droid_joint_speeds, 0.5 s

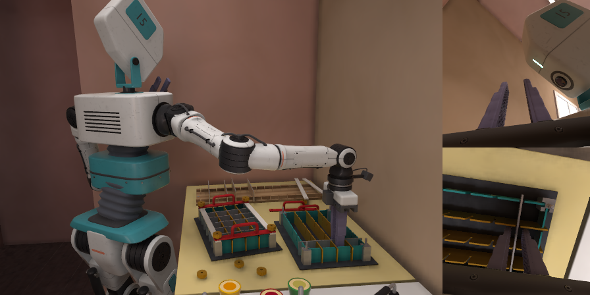R joints 110 123 -109 78 -100 85 13, 109 -731 862, 0 0 -100, -84 -55 0, 20. L joints 13 11 -31 139 -49 33 -52, 233 -26 1330, -14 -65 74, -92 36 14, 30. Torso joints 383. Base. Camera -838 -883 1347, 85 48 -21, 48 -87 -3

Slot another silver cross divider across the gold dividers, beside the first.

[-0.13, -0.01, 0.24, 0.18, 0.04, 0.18, -0.01, 0.84, 0.00, 0.00, 0.00, 0.00, 0.00, 0.00, 0.00, 0.76, 0.000, 0.000, 0.000, 0.000]
